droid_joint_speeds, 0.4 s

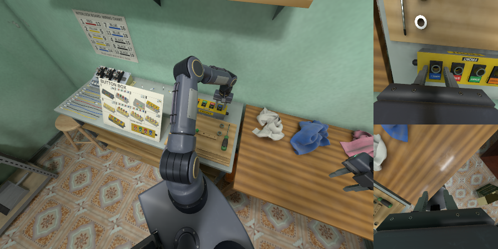R joints -6 37 18 79 -30 75 35, 523 -117 1036, 0 0 -100, -8 -100 0, 39. L joints 45 49 27 71 -44 61 -147, 512 481 852, 0 0 -100, -64 77 0, 40. Torso joints 530. Base. Head 60 55. Camera 10 64 1532, 29 49 -82, 86 -50 0

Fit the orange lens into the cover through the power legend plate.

[0.00, 0.00, 0.00, 0.00, 0.00, 0.00, 0.00, 0.64, -0.01, -0.06, 0.02, 0.00, 0.03, 0.06, 0.00, 0.64, 0.000, 0.000, 0.000, 0.000, 0.00, 0.00]
